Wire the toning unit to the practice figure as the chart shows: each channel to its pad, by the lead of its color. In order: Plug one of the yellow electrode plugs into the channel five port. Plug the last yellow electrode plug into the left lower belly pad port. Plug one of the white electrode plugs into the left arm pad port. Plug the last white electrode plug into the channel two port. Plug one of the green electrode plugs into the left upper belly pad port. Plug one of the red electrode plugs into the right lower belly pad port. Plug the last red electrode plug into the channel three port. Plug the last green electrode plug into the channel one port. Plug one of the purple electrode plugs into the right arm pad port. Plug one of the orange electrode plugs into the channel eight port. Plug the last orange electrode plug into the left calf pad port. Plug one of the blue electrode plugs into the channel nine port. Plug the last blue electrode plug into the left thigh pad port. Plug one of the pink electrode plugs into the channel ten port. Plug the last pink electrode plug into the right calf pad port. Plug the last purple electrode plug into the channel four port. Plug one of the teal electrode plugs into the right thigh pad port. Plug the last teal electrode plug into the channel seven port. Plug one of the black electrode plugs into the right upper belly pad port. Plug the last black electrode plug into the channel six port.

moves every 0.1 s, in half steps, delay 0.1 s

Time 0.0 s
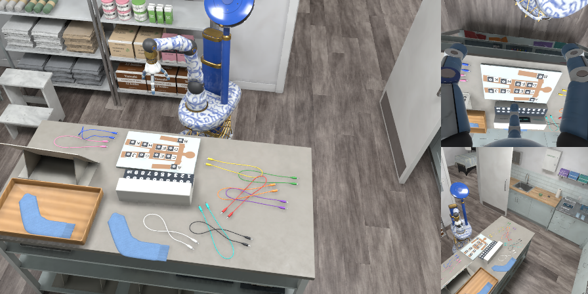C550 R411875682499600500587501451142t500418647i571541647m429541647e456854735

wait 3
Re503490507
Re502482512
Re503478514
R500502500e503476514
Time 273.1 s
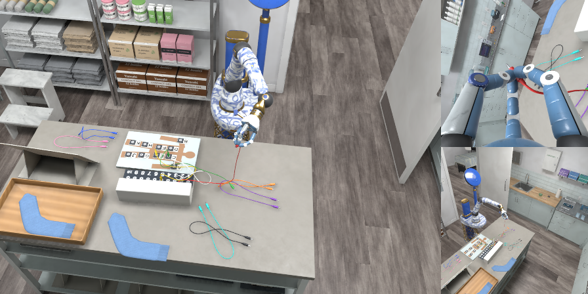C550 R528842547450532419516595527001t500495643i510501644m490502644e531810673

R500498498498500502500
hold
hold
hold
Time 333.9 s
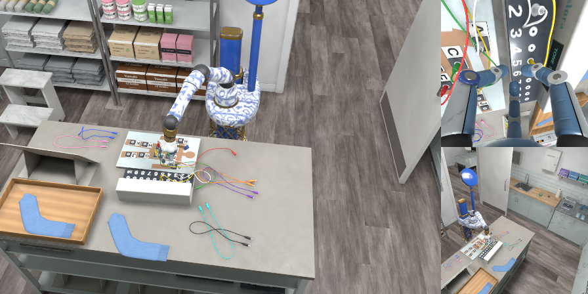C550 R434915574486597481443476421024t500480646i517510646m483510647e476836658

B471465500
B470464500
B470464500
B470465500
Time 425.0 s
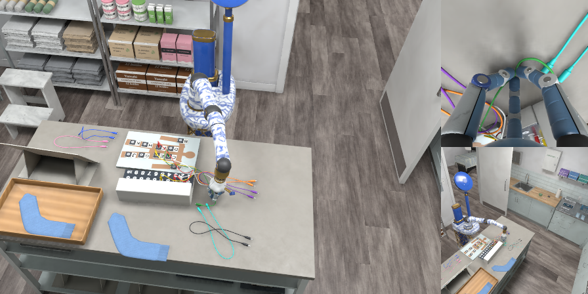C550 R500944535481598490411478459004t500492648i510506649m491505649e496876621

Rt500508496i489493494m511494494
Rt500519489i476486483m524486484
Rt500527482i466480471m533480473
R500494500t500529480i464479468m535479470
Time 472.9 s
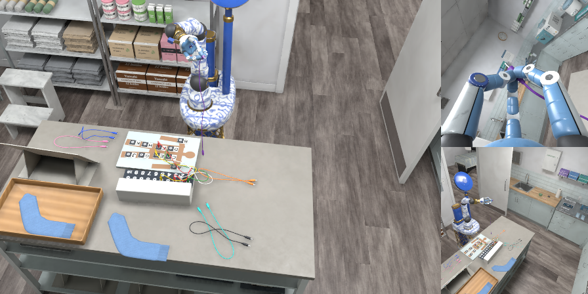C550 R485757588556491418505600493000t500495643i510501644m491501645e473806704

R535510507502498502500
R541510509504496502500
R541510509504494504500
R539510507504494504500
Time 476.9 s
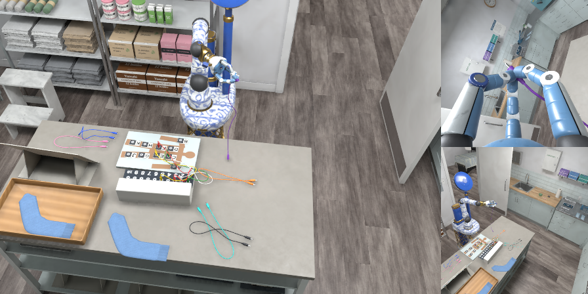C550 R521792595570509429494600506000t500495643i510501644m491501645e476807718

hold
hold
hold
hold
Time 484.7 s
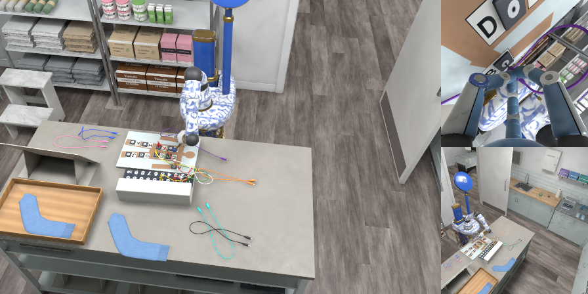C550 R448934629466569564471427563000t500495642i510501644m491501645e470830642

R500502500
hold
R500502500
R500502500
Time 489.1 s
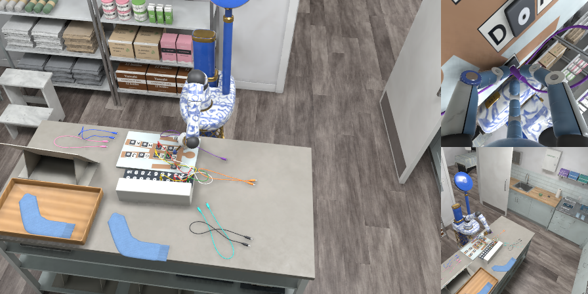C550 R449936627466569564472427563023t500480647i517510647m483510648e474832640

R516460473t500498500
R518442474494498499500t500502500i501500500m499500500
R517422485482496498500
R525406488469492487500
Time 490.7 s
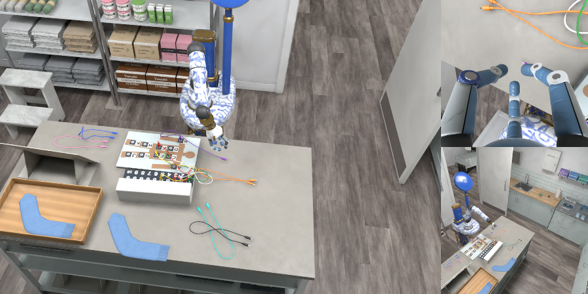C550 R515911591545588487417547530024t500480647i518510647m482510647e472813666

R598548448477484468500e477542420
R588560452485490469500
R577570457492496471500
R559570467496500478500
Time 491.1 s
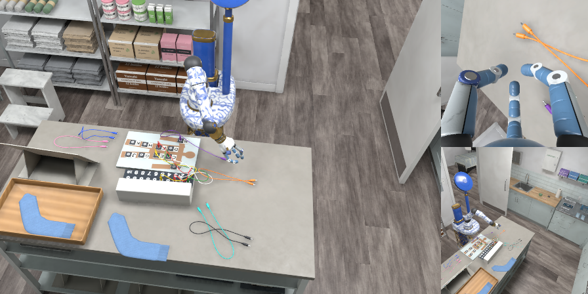C550 R535923580564575483427566516024t500480647i518510647m482510647e468825648

R542558478501502486500
R525538488501502492500
R510518495500502496500
hold
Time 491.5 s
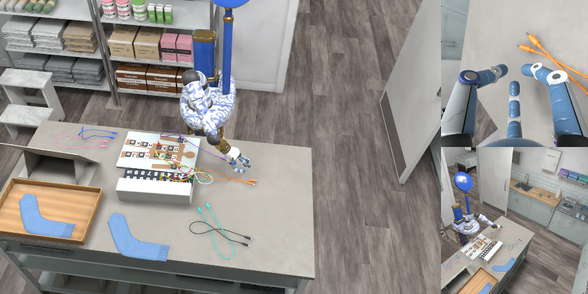C550 R542931577569571483431571516024t500480647i518510647m482510647e467833639

hold
R502504496500502502500
R520512474505504516500
R542518452511506531500
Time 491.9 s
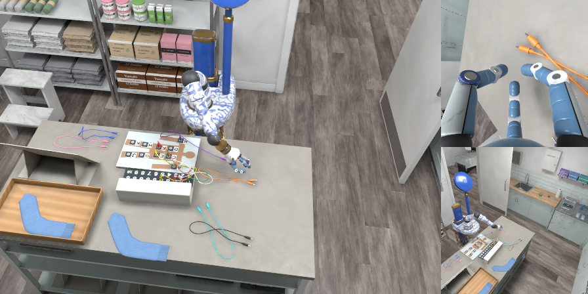C550 R543932574565574483429568518024t500480647i518510647m482510647e472834638

R559524439513510541500
R559524435514512547500
R548528450509510537500
R533534467502506524500
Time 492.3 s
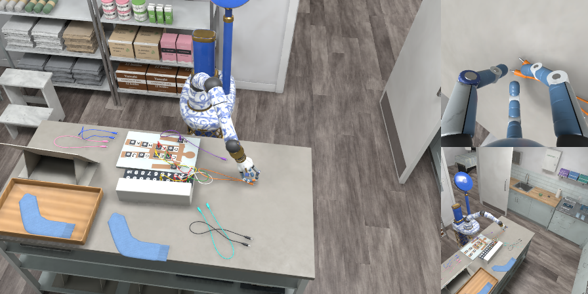C550 R554938562540591488414542530024t500480647i518510647m482510647e500845635

R516534481499504512500
R507532491
R502520500
hold
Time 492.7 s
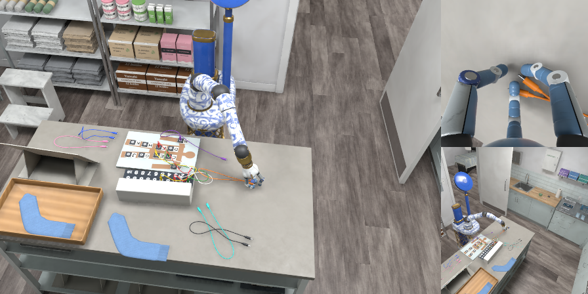C550 R556944559535593488412537531024t500480647i518510647m483510647e505851634

R492502503
R486502505m500501500
R482502505
R482500505m499502500
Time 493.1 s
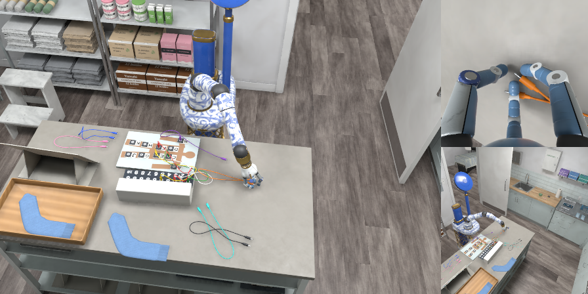C550 R553945560535593487413537531023t500480647i517509647m483509647e504849634

R482500505i500502500
R482500505m499502500
R482500504
R484502503
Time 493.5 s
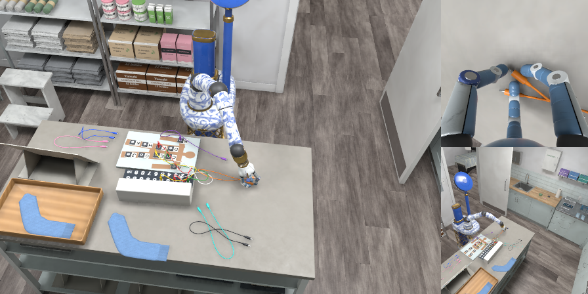C550 R550945561535593487413537531023t500480647i517510646m483510646e501847634

R490504503m499502500
R498506502
R500506500
Ri501502501
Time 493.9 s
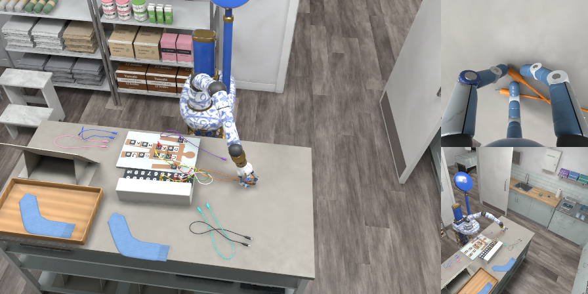C550 R548945561535593487413537531023t500480647i516509646m483509646e501847634

Rm499502501
hold
Ri502503502m499503502
R500506502t500504500i500501502m500501502
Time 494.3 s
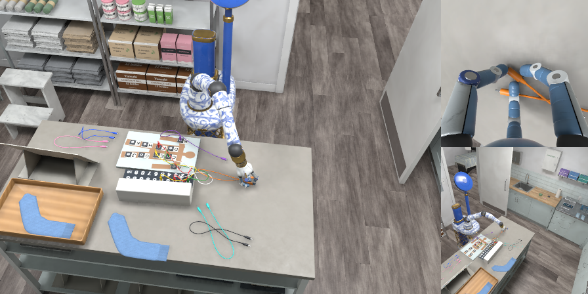C550 R548945561535593487413537531023t500480647i516509646m483509646e501847634

R500510502t500506499i497499501m503499501
R502514500t500506500i496499501m504499501
R502516500t500500499i495499500m504499500
R502516500i496500501m499502501
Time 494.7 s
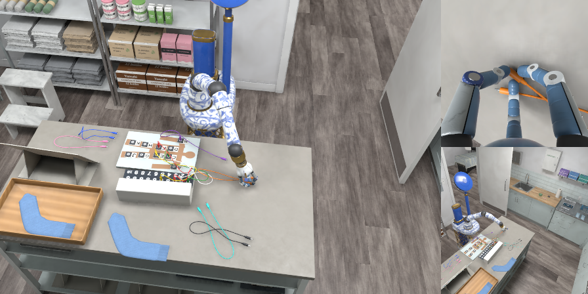C550 R548945561535593487413538531014t500483647i513505646m486506646e501847634

R502516500i496500501
R502516500t500508498i495499498m506499498
Ri497500498m507499498
hold
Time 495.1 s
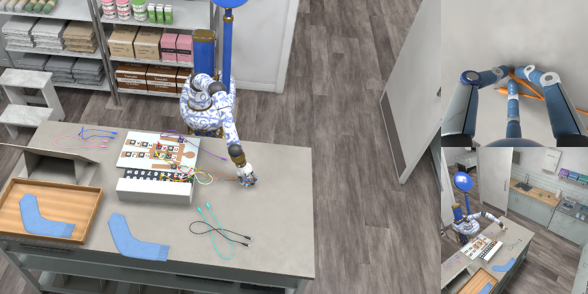C550 R548945561535593487413538531011t500484646i510504645m487505645e501847634

R502518500t500506498
hold
Ri495499498
R500514502
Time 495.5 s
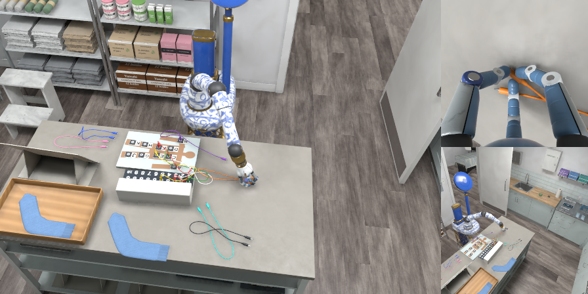C550 R549945561536592487413538531011t500484646i510505645m487505645e501847634

R500504502
R500490500
R500480500
R500474500
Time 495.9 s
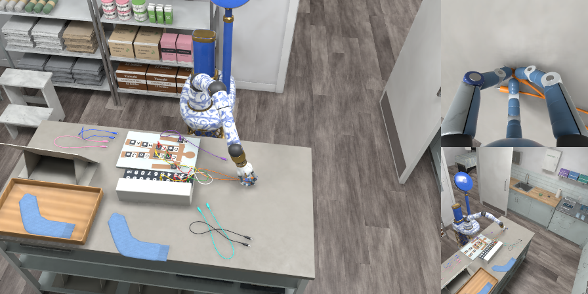C550 R548943561535593487413537531006t500489645i509504645m489505645e501846635

R500482500t500502499i495498498m506498498
Rt500503499i494498497m507498497
Ri493497496m508497496
Rt500503499i492497496
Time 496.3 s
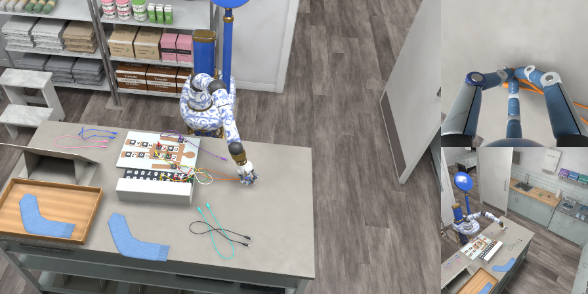C550 R548941561535593487412537531004t500492644i509503645m490504645e501845636

Rt500503498i491497495m509496495
Rt500503498i489496494m510496494
R511494487498506498500t500504498m511495494
R526488470496516494500t500504498i487495493m512495493
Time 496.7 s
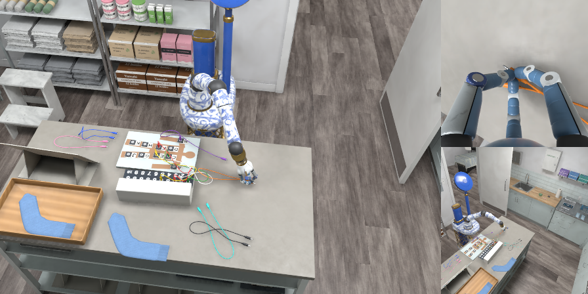C550 R549940560535593486413538532002t500493643i509502645m489503645e501845636

R537494459495524490500t500505497i487495492m514495492
R540502454495528486500t500505497i486495491
R533512461495524488500t500506497i485494491m515494491
R520522474495518490500t500506497i484494490m516494490
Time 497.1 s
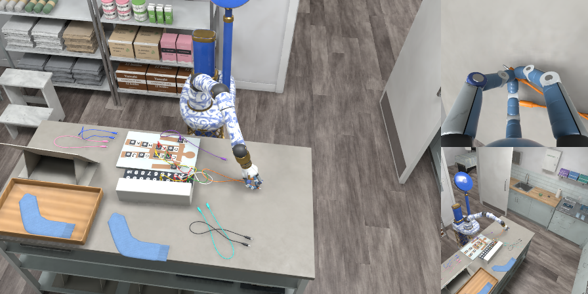C550 R557941551539589477424545546002t500494642i509502645m490503645e505851634

R511524487496510494500t500507496i483493489m517493489
R504518498t500507495i482493488m518493488
R500508500t500504497i485495491m515495491
Rt500495501i496501497m505501497
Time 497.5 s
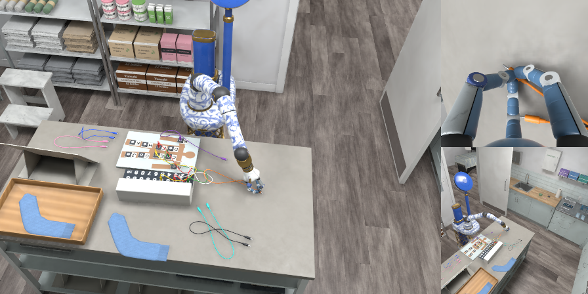C550 R559945549540588473427548548001t500494642i509501644m490502644e506853633

Rt500487504i506507501m495507501
Rt500486504i509509502m492508502
Ri510510503m491508503
R500500500t500496501i506505502
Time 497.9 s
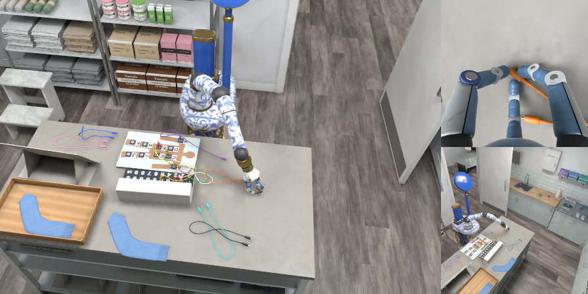C550 R559945549540588473427548548022t500480646i516509646m484509646e506853633

Rm497502501
Rm498502501
R500500500
R500498500
R500496500i503503501m498502501
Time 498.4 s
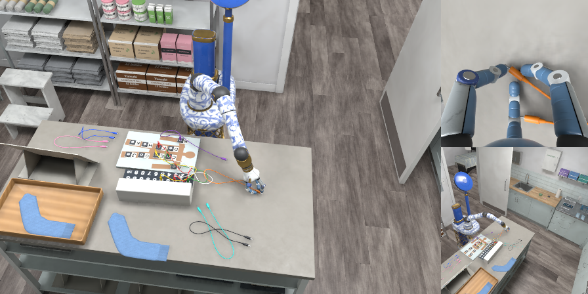C550 R559944549540588473427548548026t500479646i518510646m482510646e506853633

R500494500i502503501
R500488500i500501501m500500501
R500480500t500501500i499499500m501499500
R495466516493500489500t500503499i496497498m504497498
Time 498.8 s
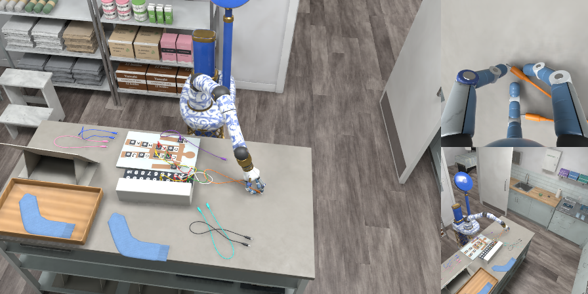C550 R559942549540588473427548548028t500479646i519512647m481511647e506852633

R487450541484500473500t500500501i499498499m502499499
R481450556479502468500t500503499i495496498m505497498
R483464560482500471500t500499501i500500501m499500501
R489478541491498483500
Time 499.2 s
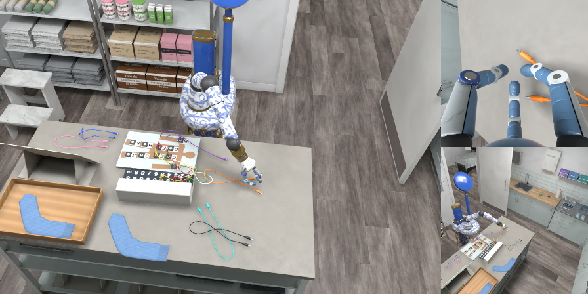C550 R556932560557573461439568540020t500481646i516509646m485509646e483838636

R495488516t500499500m498501501
R500498504500500498500
hold
hold
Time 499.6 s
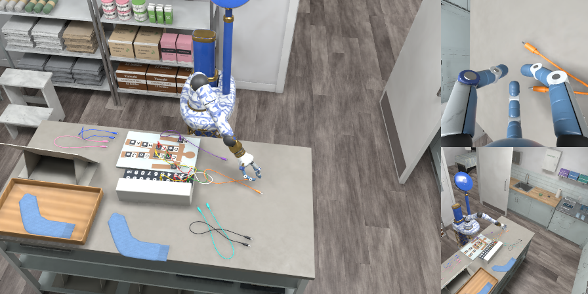C550 R556931562559571460441571539023t500480646i517510647m483510647e478837636

R505514467500494500500
R509528439500488500500
R507540443502486500500
R503542460500490498500
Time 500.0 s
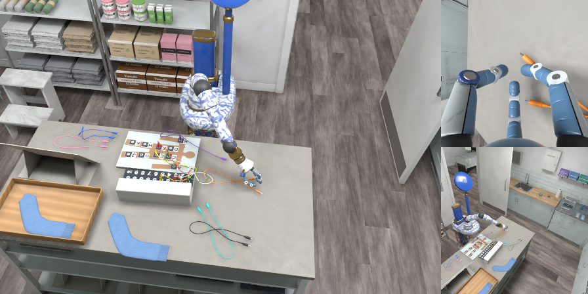C550 R557936552561571466438570536024t500480646i517510647m483510647e483845630

R502538478
R501534490
R502526498500500500500
R500520502
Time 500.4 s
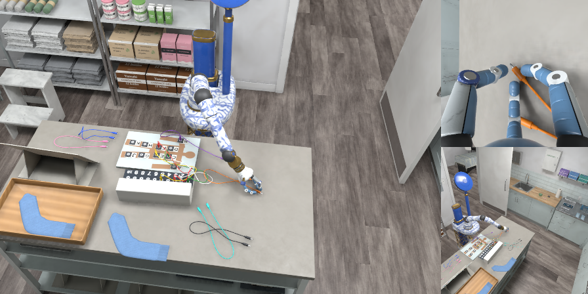C550 R558944549562571467438571534024t500480646i517510647m483510647e483853626

R500510500
hold
R500504500
Rm500502500
Rt500502500i498501500m502501500
R500506500t500504500i496500500m504499500
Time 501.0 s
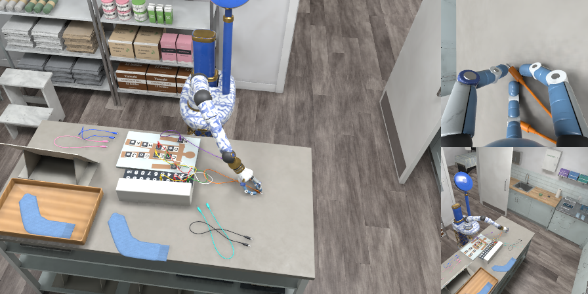C550 R557945549562571467438571534022t500481646i517508646m483508646e483854626

R500510500t500504500
R500510500t500504500i496500501m504500501
R500508500t500504500i497501501m503500501
R500508500t500504500i499502501m501502501
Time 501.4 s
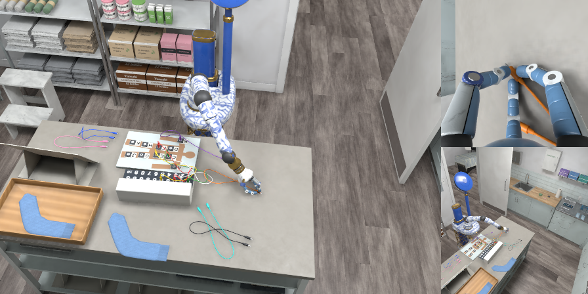C550 R557946549562571467438571534011t500486646i512504646m487504646e483854625

R502510500t500504501i501504501m499504501
Rt500502499i496501499m505501499
Rt500510494i484495492m516495492
Rt500518487i474489482m526489482
